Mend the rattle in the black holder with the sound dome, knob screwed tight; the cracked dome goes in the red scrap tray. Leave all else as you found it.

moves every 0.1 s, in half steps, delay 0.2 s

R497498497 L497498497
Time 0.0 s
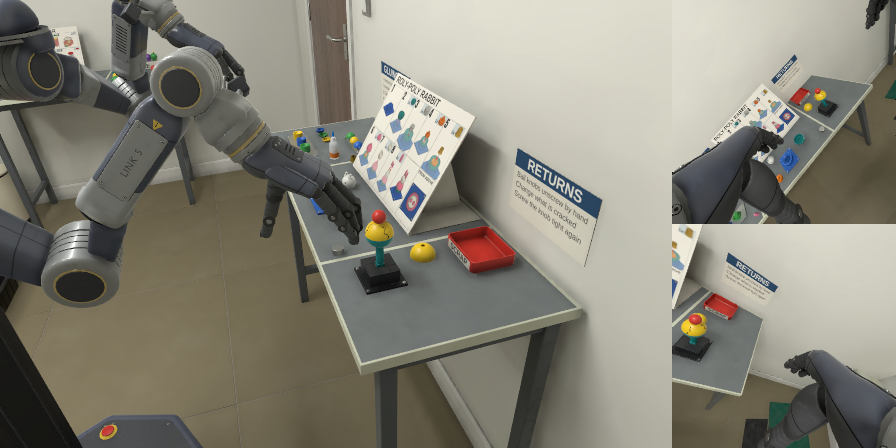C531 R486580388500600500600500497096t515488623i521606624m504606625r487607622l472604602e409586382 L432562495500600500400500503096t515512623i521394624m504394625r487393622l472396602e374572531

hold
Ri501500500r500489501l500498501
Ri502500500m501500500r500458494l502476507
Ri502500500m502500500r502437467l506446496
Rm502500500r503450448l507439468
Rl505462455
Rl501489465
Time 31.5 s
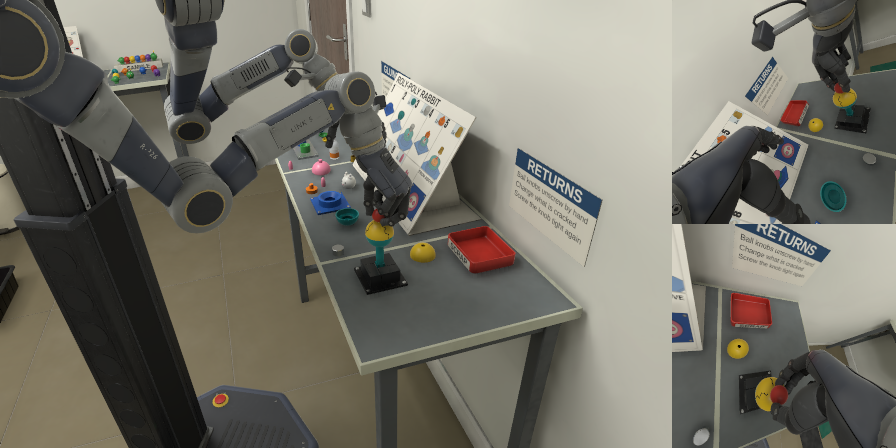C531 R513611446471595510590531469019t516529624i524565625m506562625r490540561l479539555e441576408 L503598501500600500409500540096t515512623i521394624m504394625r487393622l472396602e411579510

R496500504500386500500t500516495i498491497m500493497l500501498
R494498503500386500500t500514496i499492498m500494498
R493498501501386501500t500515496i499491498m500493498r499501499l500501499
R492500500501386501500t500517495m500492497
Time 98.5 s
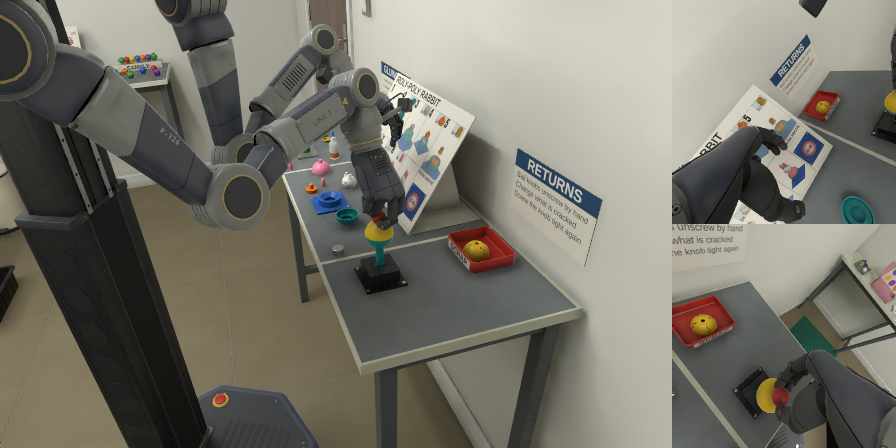C531 R514612446484595526550530419017t508531624i525561626m506563625r490541557l478541551e457572398 L515598507500600500401500516074t515498624i524409625m507409625r490460566l479461559e447586466

R496496498t499499500i499501500m500501500r500499501l500500501
Rt500498500i499502500m500502500
R497492500t500497500i500503500m500503500
R499476499t501497500i500504500m500504500
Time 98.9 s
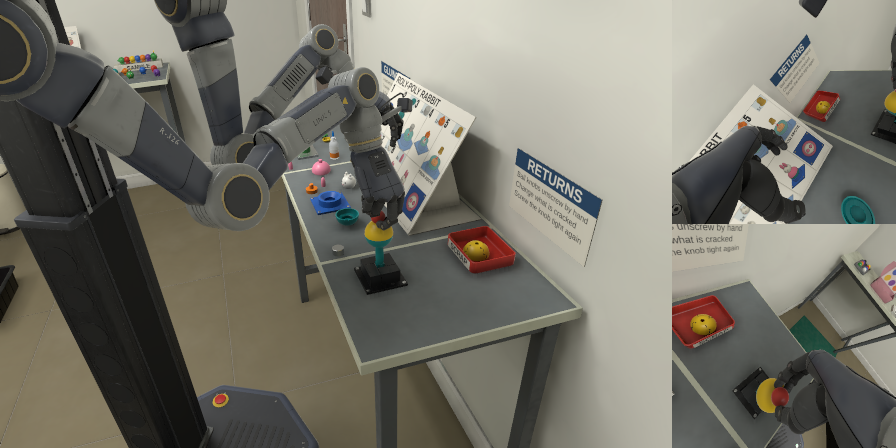C531 R513612446484595526550530419018t508529624i525562626m507564626r490542556l478542551e457572398 L515598507500600500401500516074t515498624i524409625m507409625r490460566l479461559e447586466

R497460497t504490500i500512499m500511500r500500502l501498503
R493448495t505483500i499519499m500518500r500499506l500499503
R489442494t505480500i499521499m500520499l501497503
R486456491t503486500m500513499r500500503l501498503
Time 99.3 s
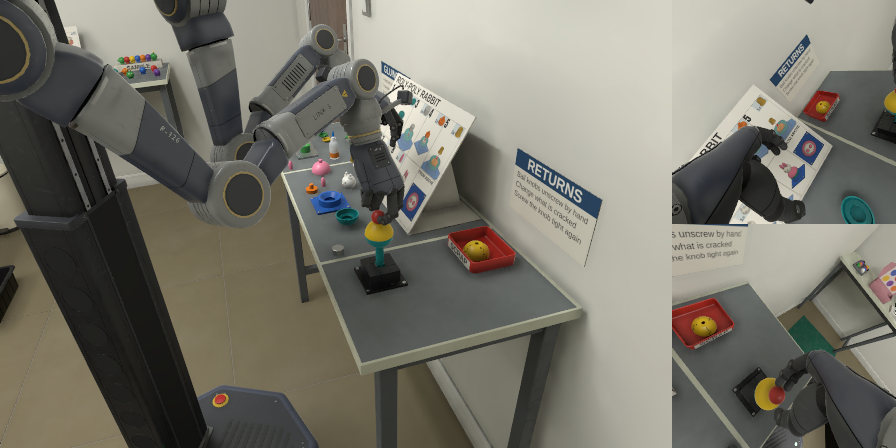C531 R513608446484595526550531419026t508526624i525566626m507568626r490541557l478541552e458571398 L515598507500600500401500516074t515498624i524409625m507409625r490460566l479461559e447586466

R486478491t502493500i500506500r500500502l501499503
R489484497501498499500r500500502e490504509
R491478502503498497500r500500502e462510542
R488488495500500500500r500500502l500500501e437516567
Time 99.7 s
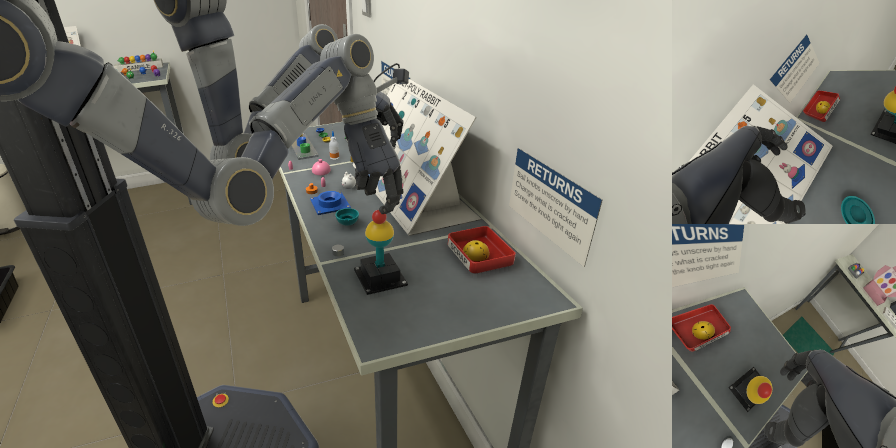C531 R511598445484595526550531419069t514505624i524589625m507589625r490540563l479538557e458570398 L515598507500600500401500516074t515498624i524409625m507409625r490460566l479461559e447586466

R482496486l500500501e440514559
R484496485e457506539
R488490487499500501500l500501501e470500530
R488490489e476498527
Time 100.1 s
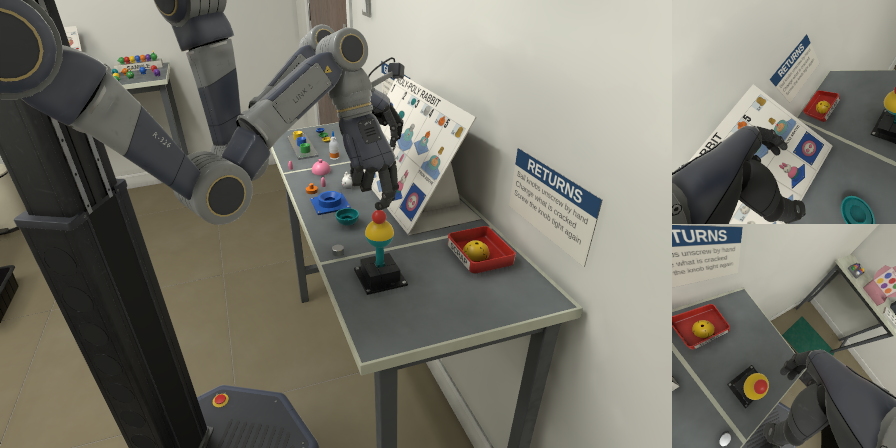C531 R509595444484595527550531420070t514504624i524589625m507590625r490540566l479538559e448573409 L515598507500600500401500516074t515498624i524409625m507409625r490460566l479461559e447586466

R486488491e476498524
R475480487e460498533
R456470475e435494550
R448468469e431490552
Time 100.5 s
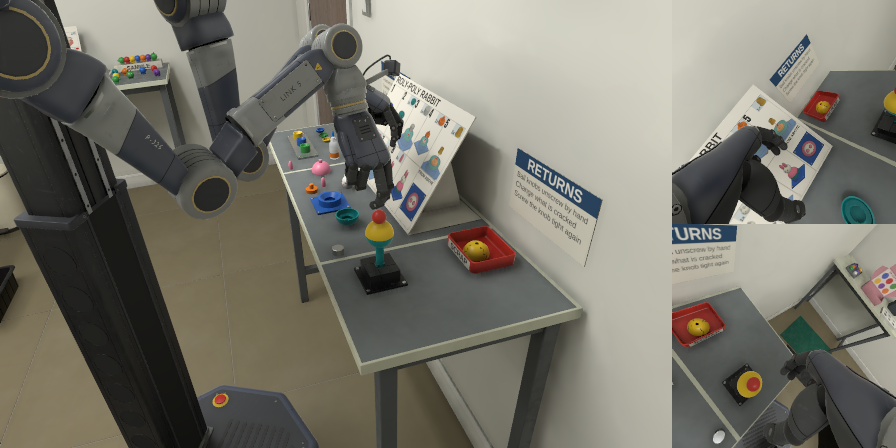C531 R506593442483595526550531419070t514504624i524589625m507590625r490540566l478539559e442573414 L515598507500600500401500516074t515498624i524409625m507409625r490460566l479461559e446586466

R456474472e449490536
R474484480e471492521
R489492491
R497498497
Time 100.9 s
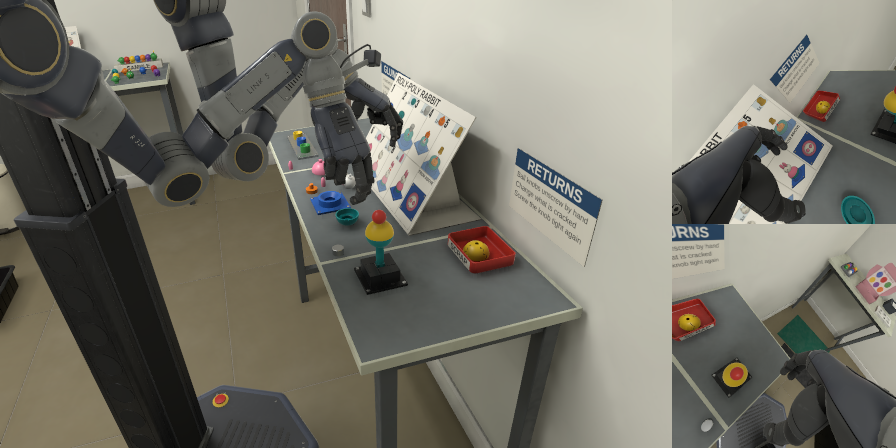C531 R497587437484595527550531419070t515504624i524589625m507590625r490540566l479539560e429571424 L515598507500600500401500516074t515498624i524409625m507409625r490460566l479461559e446586466

hold
hold
hold
hold
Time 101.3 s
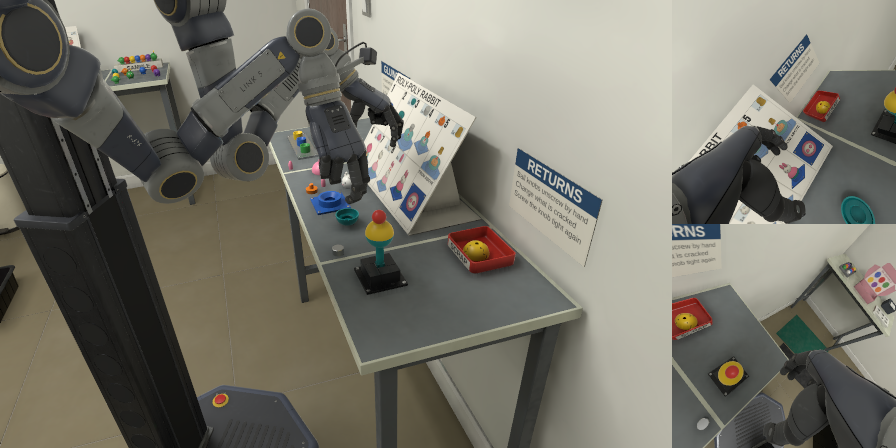C531 R496587436483595526550531419070t515504624i524589625m507590625r490540566l479539560e427571425 L515598507500600500401500516074t515498624i524409625m507409625r490460566l479461559e447586466

hold
hold
hold
hold
